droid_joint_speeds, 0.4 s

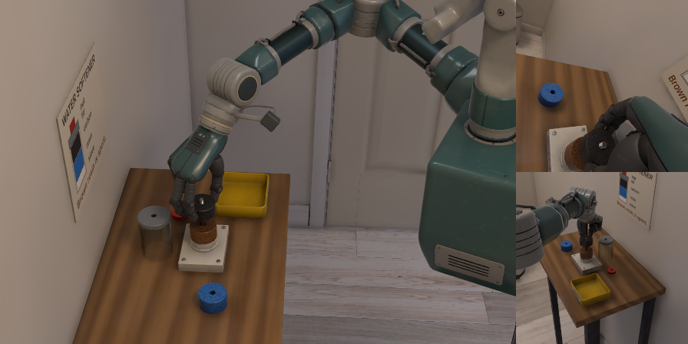R joints 107 26 -105 100 108 -44 -7, 518 101 111, -1 0 -100, 25 97 -1, 41, tips 15 19 124, 23 75 126, 6 75 125, -10 40 60, -21 41 54. Torso joints 634. Base. Camera -75 1007 985, 38 -71 -60, -88 -47 0

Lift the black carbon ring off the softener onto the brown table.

[0.20, 0.06, 0.13, 0.03, 0.19, -0.20, 0.00, 0.73, 0.000, 0.000, 0.000, 0.000, 0.000, 0.000, 0.000, 0.000, 0.000, 0.000, 0.003, -0.004, -0.003, 0.002, -0.007, 0.000, 0.000, 0.000, 0.000]
